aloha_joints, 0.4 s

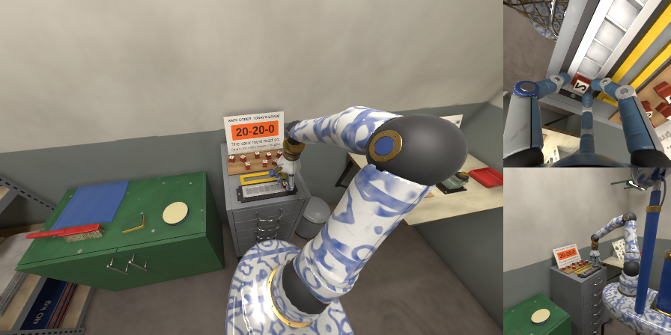R joints 64 19 59 118 -21 54 8, 425 -82 37, 0 0 -100, 100 -3 0, 30, tips 0 -37 146, 13 8 148, -13 8 148. Torso joints 591. Base. Head -10 48. Camera 18 137 604, 66 -12 -74, -18 -98 0
[1.114, 0.335, 1.035, 2.063, -0.358, 0.934, 0.139, 0.21, 0.000, -0.037, 0.146, 0.013, 0.008, 0.148, -0.013, 0.008, 0.148, 0.591, 0.000, 0.000, 0.000, -0.180, 0.830]

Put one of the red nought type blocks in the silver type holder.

[1.125, 0.322, 1.044, 2.055, -0.343, 0.948, 0.126, 0.22, 0.000, -0.041, 0.147, 0.013, 0.007, 0.147, -0.013, 0.007, 0.147, 0.591, 0.000, 0.000, 0.000, -0.180, 0.829]
